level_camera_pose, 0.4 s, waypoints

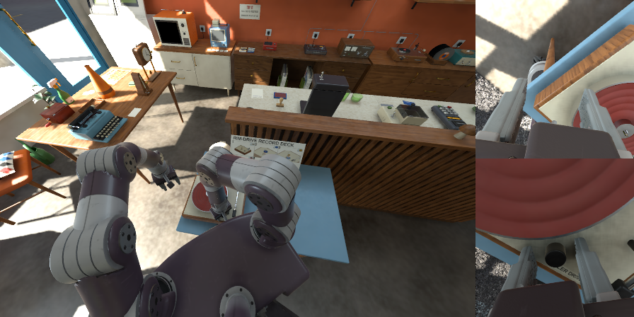R -79 851 246, 1 100 0, 79 0 61, 44. L -338 737 367, 0 100 1, 87 0 49, 59. Base. Camera 928, 0 81 58, 100 0 0
R480713312501600500579500561044 L415684342500600501587500549059 B500500500

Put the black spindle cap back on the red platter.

R480713312500600499579500561004 L415684342501600500587499549059
